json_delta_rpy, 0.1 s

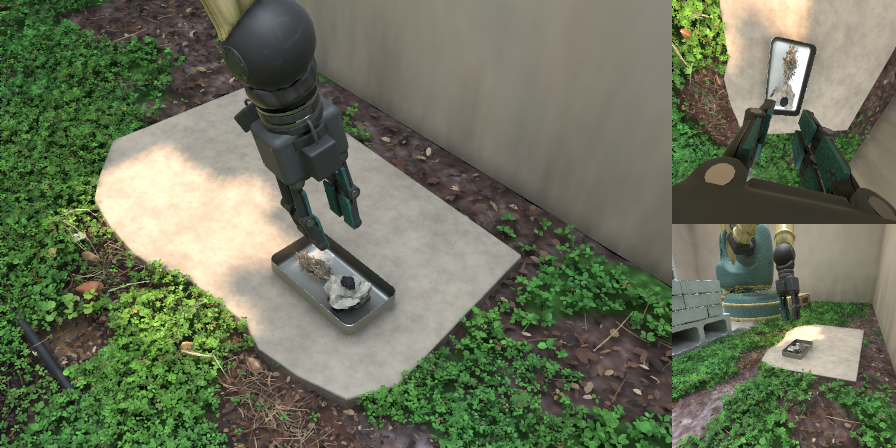R 663 -649 177, 18 -14 -97, 97 -12 20, 34. Camera 278 -1078 721, 49 53 -69, 74 -67 1

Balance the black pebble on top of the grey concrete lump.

{"done": true}
